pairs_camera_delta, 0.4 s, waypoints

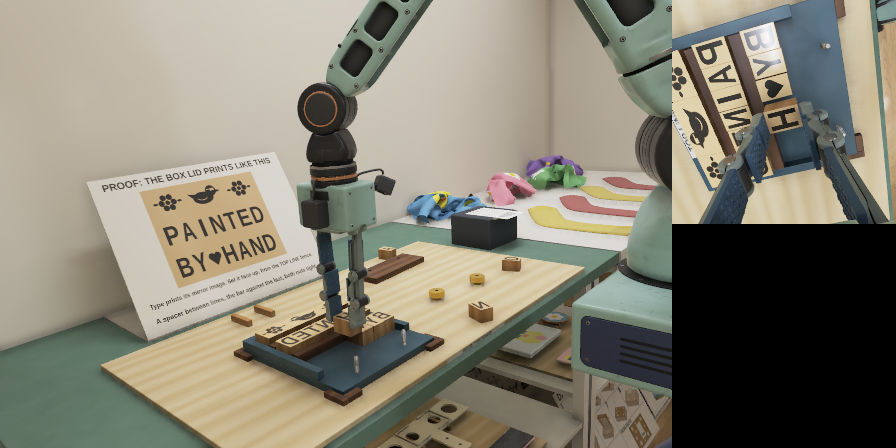R 13 120 797, 8 97 22, 71 10 -70, 33. Base. Camera 379, -8 -97 -22

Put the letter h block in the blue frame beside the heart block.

position x=+1 y=+22 z=+8 grip=-6 | base forward=+0 left=+0 turn_left=+0.0
